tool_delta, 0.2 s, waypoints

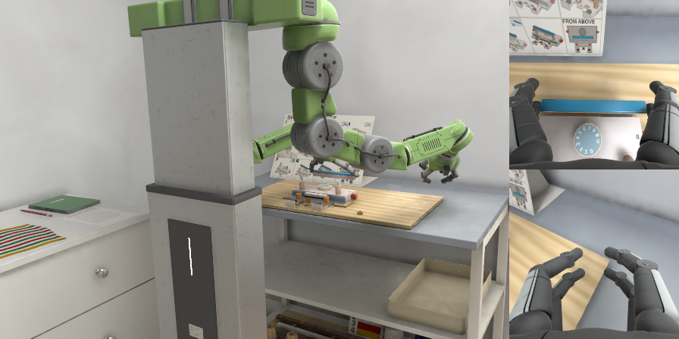R 586 385 1593, 7 64 77, 100 0 -9, 31, tips 18 -24 147, 18 23 147, -18 23 146, -18 -23 147. L 276 381 1737, 42 71 56, 81 0 -59, 126, tips 19 86 139, 18 -86 140, -18 -89 137, -18 89 137. Base. Camera 485, -1 21 98, 100 5 0

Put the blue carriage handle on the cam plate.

R500500500500500500499t500500500i500500500m500500500r500500500 L476496458501499499500t500500500i500500500m500525511r500477510 B500500500
